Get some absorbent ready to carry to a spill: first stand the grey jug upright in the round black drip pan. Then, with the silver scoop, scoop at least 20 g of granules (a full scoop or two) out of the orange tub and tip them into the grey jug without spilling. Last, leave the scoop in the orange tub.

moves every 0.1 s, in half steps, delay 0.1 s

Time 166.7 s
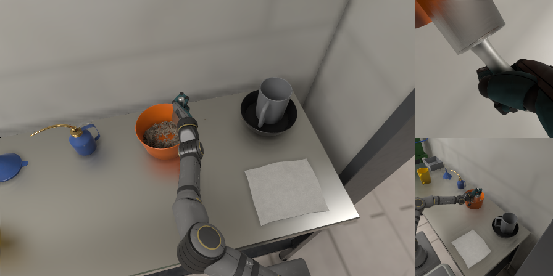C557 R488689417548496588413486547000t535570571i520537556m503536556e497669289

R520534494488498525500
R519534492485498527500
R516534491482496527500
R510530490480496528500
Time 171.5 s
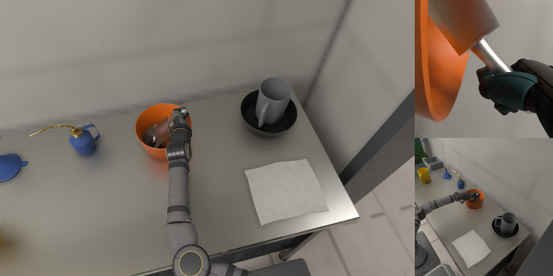C557 R486708410553551568436471571000t535570572i520538556m503536556e492692283

hold
hold
hold
hold
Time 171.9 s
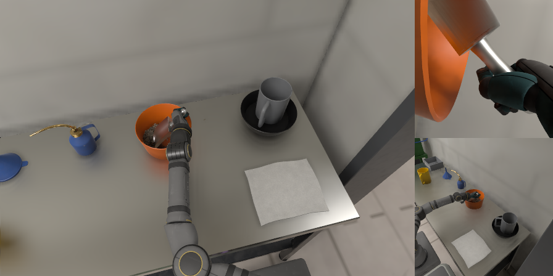C557 R486708410553551568436471571000t535570572i520538556m503536556e492692283

hold
hold
hold
hold
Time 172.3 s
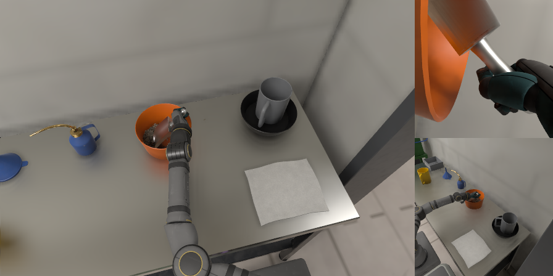C557 R486708410553551568436471571000t535570572i520538556m503536556e492692283

hold
hold
hold
hold
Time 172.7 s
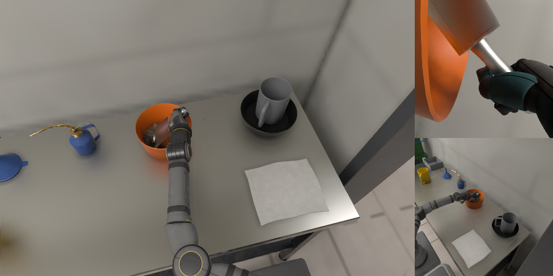C557 R486708410553551568436471571000t535570572i520538556m503536556e492692283

hold
hold
hold
hold
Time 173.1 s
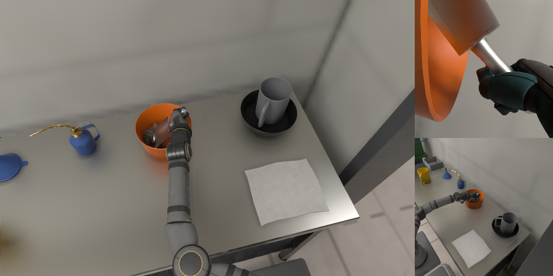C557 R486708410553551568436471571000t535570572i520538556m503536556e492692283

hold
hold
hold
hold
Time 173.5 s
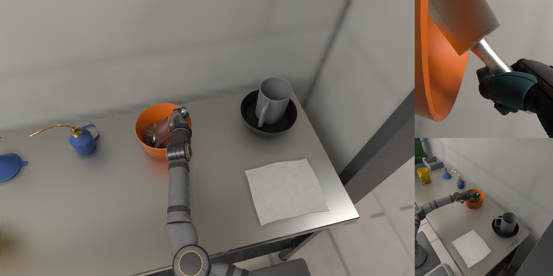C557 R486708410553551568436471571000t535570572i520538556m503536556e492692283

hold
hold
hold
hold
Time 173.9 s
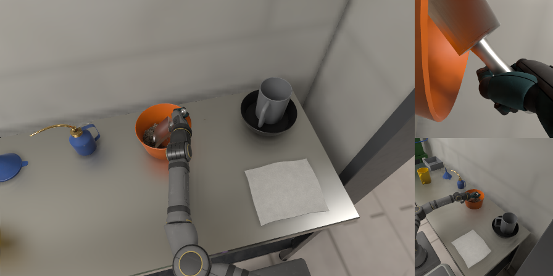C557 R486708410553551568436471571000t535570572i520538556m503536556e492692283

hold
hold
hold
hold
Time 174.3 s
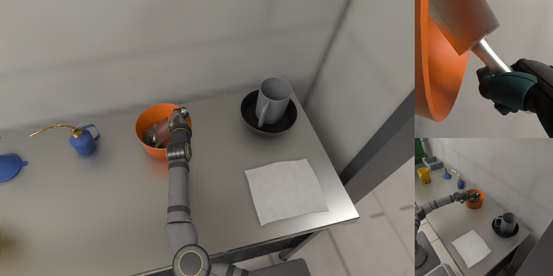C557 R486708410553551568436471571000t535570572i520538556m503536556e492692283

hold
hold
hold
hold
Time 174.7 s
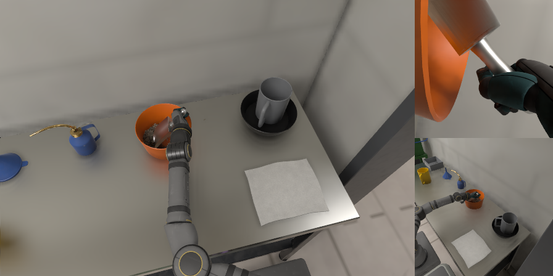C557 R486708410553551568436471571000t535570572i520538556m503536556e492692283

hold
hold
hold
hold
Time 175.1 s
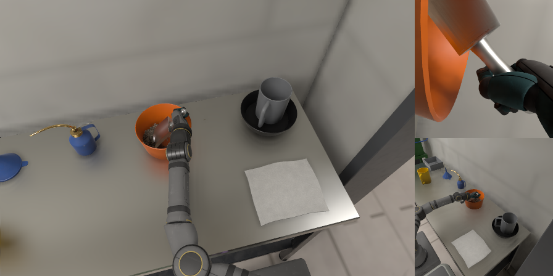C557 R486708410553551568436471571000t535570572i520538556m503536556e492692283

hold
hold
hold
hold
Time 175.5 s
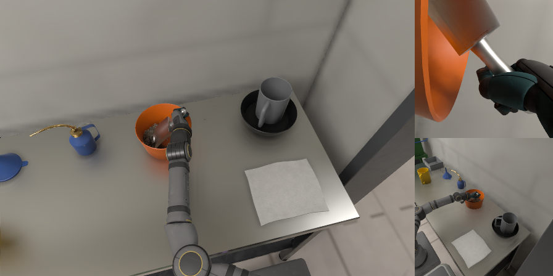C557 R486708410553551568436471571000t535570572i520538556m503536556e492692283

hold
R497502502501508502500
R495504503501514504500
R490510507505518511500
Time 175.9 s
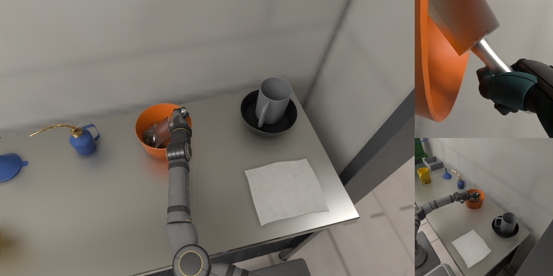C557 R486708410553551568436471572000t535570572i520538556m503536556e492693283

R488516511511516516500
R488518511518508519500
R491516511525500519500e512550499
R497512509530494518500e509546492
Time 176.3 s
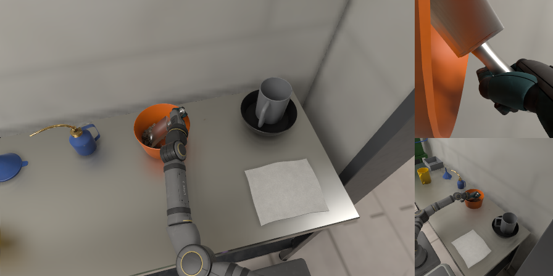C557 R484710412554552566445462575000t535570572i520537556m503536556e495702286

R501508509532490519500e508544487
R505504507531488520500e507538485
R509502503528486522500e507536485
R511498502524486525500e509536489
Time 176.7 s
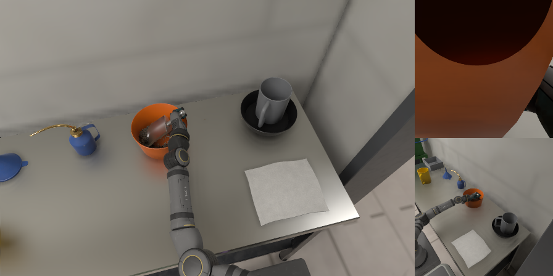C557 R484711413545546577447445564000t535570571i520537556m503536556e496708284

R514498500524486527500e510538490
R516498499517490532500
R519500499509494535500
R520502501499496537500
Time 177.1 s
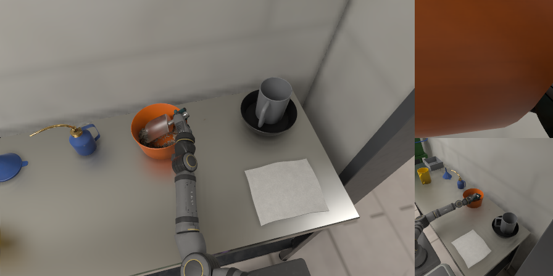C557 R485711413535542584450432554000t535570571i520537556m503536556e497712283

R521504502493496536500
R518508502489494537500
R514508503488492535500
R509508503489488537500
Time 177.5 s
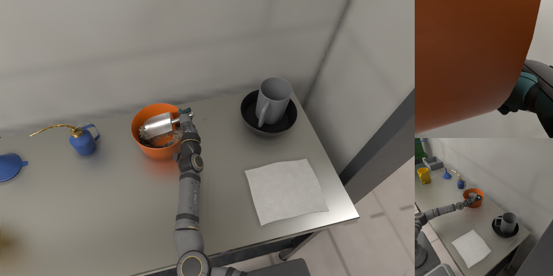C557 R488712414524548584463425554000t535570571i520537556m503536556e493703282

R508506504491488536500
R508504504491488536500
R508502504489492537500
R511498502486494536500
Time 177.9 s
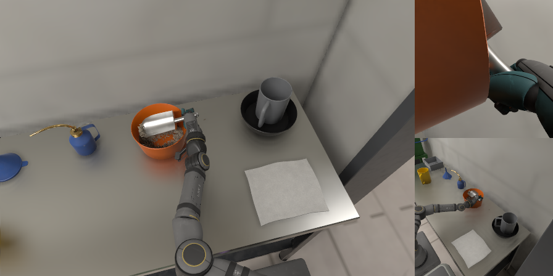C557 R488714414508556582475421556000t535570571i520537556m503536556e493686286

R511498502484496537500
R513496501484498537500
R516498501483500536500
R516498501483500536500
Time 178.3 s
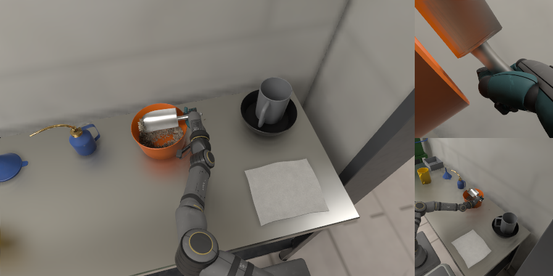C557 R489714414494563578490422562000t535570571i520537556m503536556e495677289

R516498501483500536500
R516496501483500536500
R516496501483500536500
R516498501483500536500
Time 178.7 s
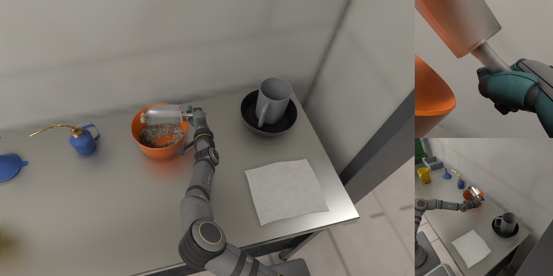C557 R491714415484566573502426567000t535570571i520537556m503536556e498671292

R514498500483500536500
R513498501486500532500
R512498499488500525500
R510498500493500517500
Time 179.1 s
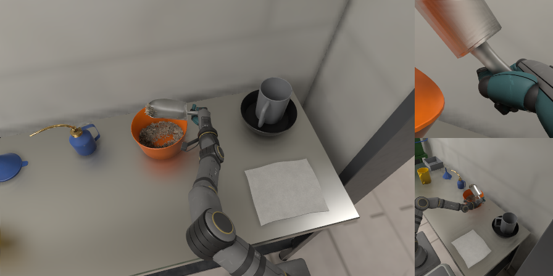C557 R493714414472568568516434573000t535570571i520537556m503536556e503663295

hold
R503498501
R500498500498500501500
hold
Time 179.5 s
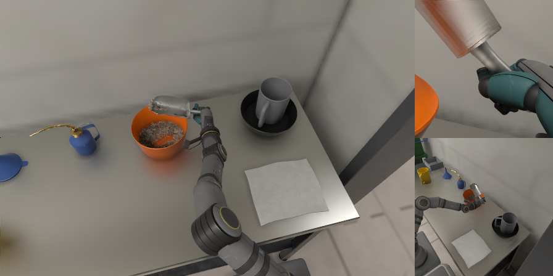C557 R493714414467568566520437575000t535570571i520537556m503536556e506661296

hold
hold
hold
hold
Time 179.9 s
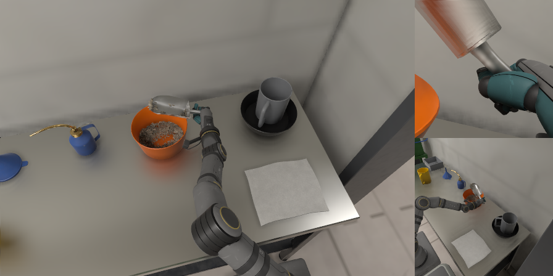C557 R493714414467568565520437575000t535570571i520537556m503536556e506661296

hold
hold
hold
hold
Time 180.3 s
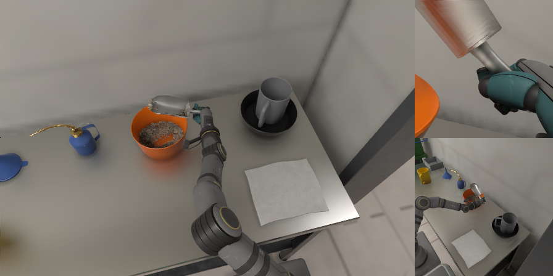C557 R493714414467568565520437575000t535570571i520537556m503536556e506661296

hold
hold
hold
hold
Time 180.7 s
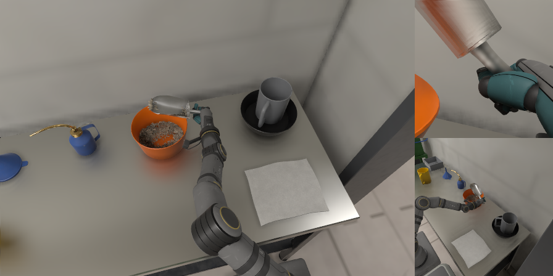C557 R493714414467568565520437575000t535570571i520537556m503536556e506661296

hold
R514496495498504501500
R528494491498510501500
R548490481497520499500
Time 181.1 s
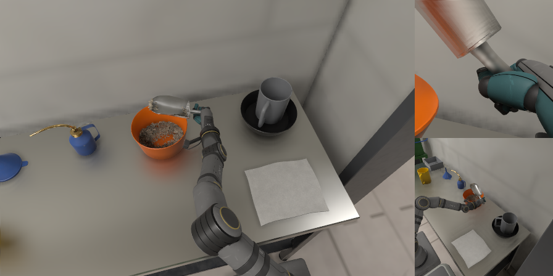C557 R494714414467568565521438575000t535570571i520537556m503536556e506661296

R562488474496528501500
R582484468496536501500
R598482462494542499500e465508449
R609484461494548499500e455528446
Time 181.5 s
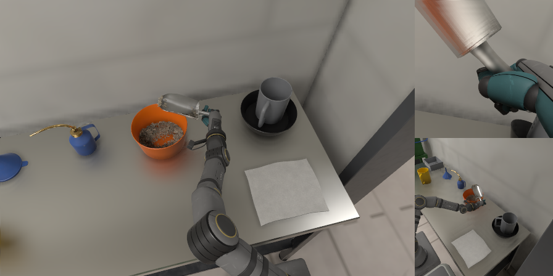C557 R506712410479570568533439572000t535570571i520537556m503536556e503659290

R614486460497552499500e448552446
R613488463498552501500e446580450
R614488465500554500500e446616457
R613488466500554500500e453646467
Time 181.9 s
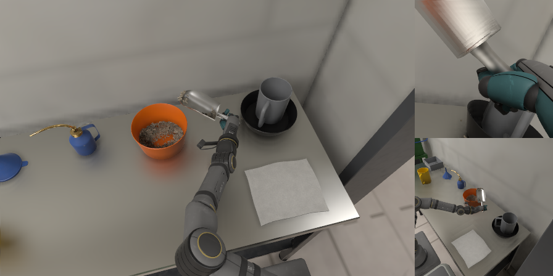C557 R522711404496571570549441564000t535570571i520537556m503536556e497664284

R614488468502552499500e466656479
R621490475502548499500
R632494484502546499500
R644498498500538500500
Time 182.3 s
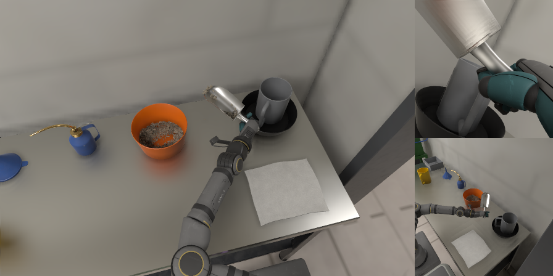C557 R540709400515571569564440548000t535570571i520537556m503536556e491684280

R648504510500530500500
R650508520500522500500
R649510526500518500500
R650510528501514502500
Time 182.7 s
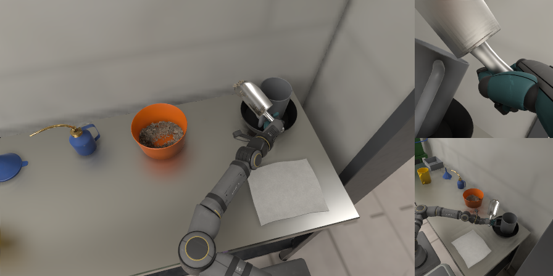C557 R563710401526571565571440537000t535570571i520537556m503536556e495688289

R649510529500514500500
R645506527499512496500
R635498523496512491500
R608486513489508481500
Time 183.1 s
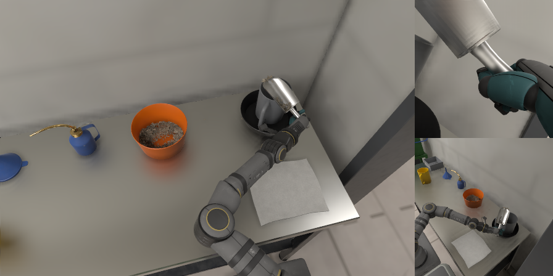C557 R589712406532571562573439532000t535570571i520537556m503536556e508680307

R580472500481506472500
R556460493477504463500
R540452492475502457500
R527446501478496454500
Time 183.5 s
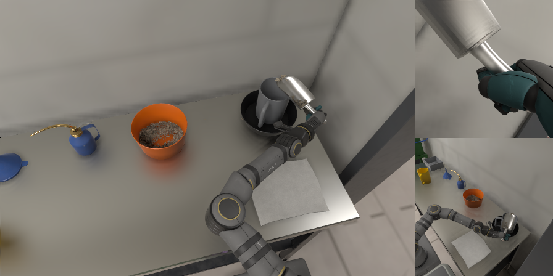C557 R600707405547571553563431537000t535570571i520537556m503536556e512683311

R518442509483492454500
R516440516484488453500
R512436518487486453500
R511436519487486453500
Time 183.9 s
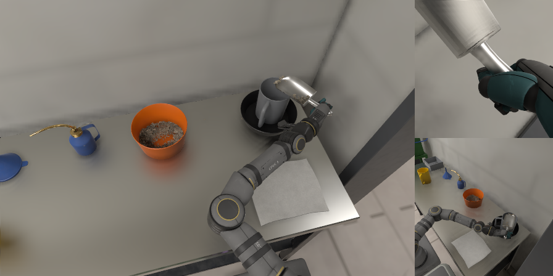C557 R603699407559563549545423545000t535570571i520537556m503536556e512684312

R511436519489484452500
R511436519489484452500
R511438519489484452500
R505438521489486452500
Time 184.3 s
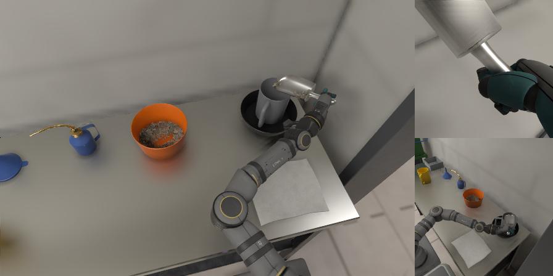C557 R605689410570550551520418554000t535570571i520537556m503536556e515684313

R496440522487486453500
R484442526487486453500
R472444529487484453500
R463446531489484452500
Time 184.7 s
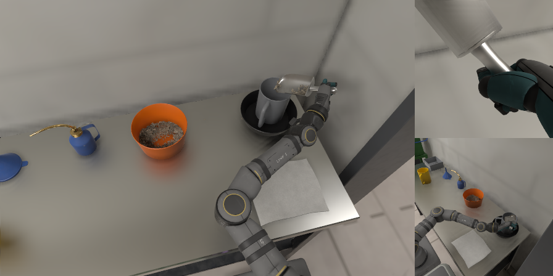C557 R604678414578533554491421561000t535570571i520537556m503536556e517684315

R461448532489484452500
R460448530489486452500
R461446532487486453500
R460446530487484453500
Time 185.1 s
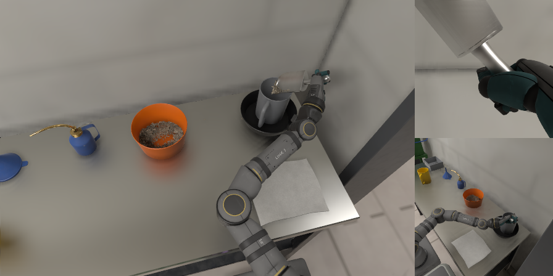C557 R598669419580516558467431564000t535570571i520537556m503536556e518686316

R458448531487484453500
R453456530486484451500
R447464529488486450500
R440474529488486450500
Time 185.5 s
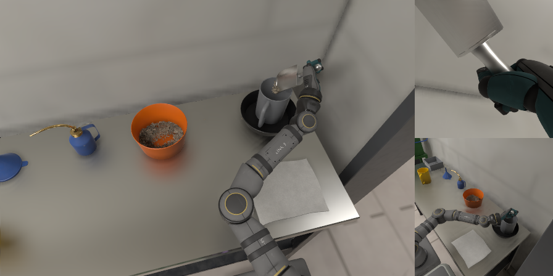C557 R591662423577502563448445565000t535570571i520537556m503536556e520685317

R434478528489484452500
R433480529487484453500
R432482528487484453500e508518504
R433480527487486453500e509512506
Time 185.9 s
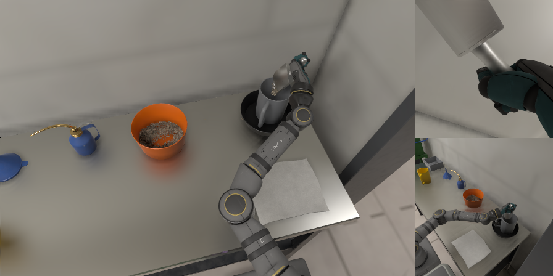C557 R581658428570487570431466563000t535570571i520537556m503536556e520688317

R433482527487486453500
R433488527487484453500
R432494525487484453500
R430504522486484451500
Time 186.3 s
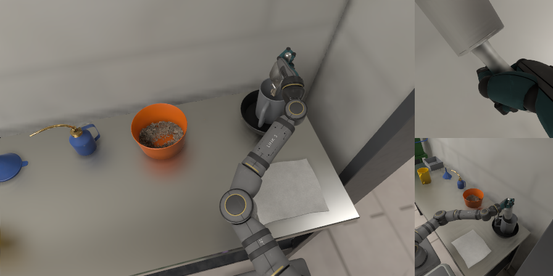C557 R570655433560475576420489559000t535570571i520537556m503536556e522689318

R430512522486486451500
R430518519487486453500
R433520519488486455500
R440518515489486459500
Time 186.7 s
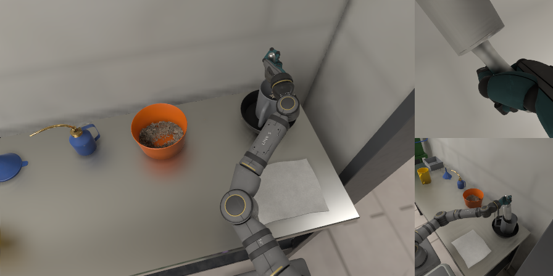C557 R557657436544466583416517552000t535570571i520537556m503536556e523691318

R449514514489488464500
R458512510492490471500e508510504
R470508509494492477500
R480504506
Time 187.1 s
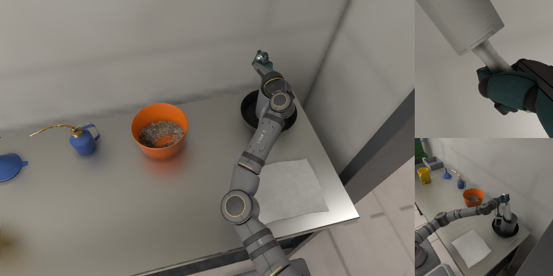C557 R549660439533463587418534546000t535570571i520537556m503536556e523692319

hold
R497500499
hold
hold
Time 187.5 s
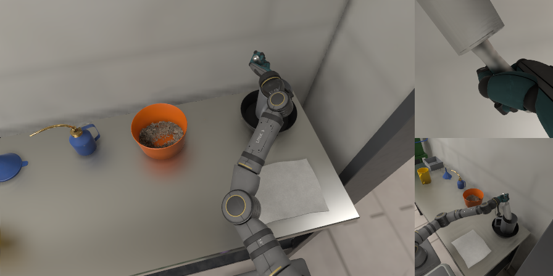C557 R548660439531463588419537545000t535570571i520537556m503536556e524693319

hold
hold
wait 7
R514492503499502506500
R525486505497504514500
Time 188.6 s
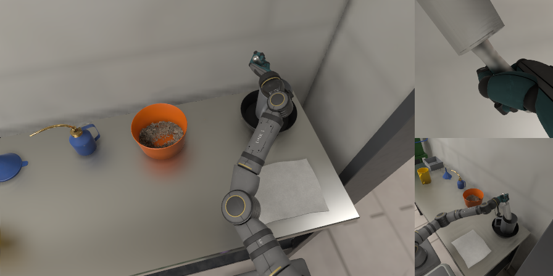C557 R548660439531463588419537545000t535570571i520537556m503536556e524693319

R545476508495508528500
R558470511494510538500
R571464512495512545500
R577462513492514549500
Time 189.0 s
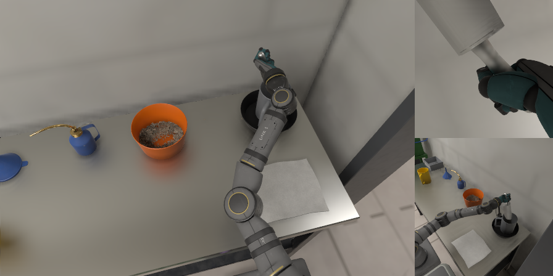C557 R553657440538469587416529547000t535570571i520537556m503536556e526689320

R580460513492514549500
R581458512491514550500
R581458512494514551500
R580458513492514552500
